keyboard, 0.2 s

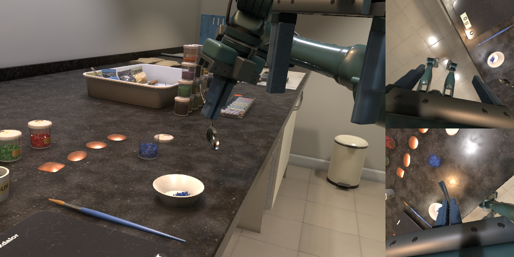R 47 163 661, -29 96 4, 82 23 52, 5. L 123 62 354, 0 100 0, -42 0 91, 110. Camera 1191, 2 29 96, 100 -8 0

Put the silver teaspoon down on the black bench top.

R> d10 f3 w34 k9 q3 l10 x5
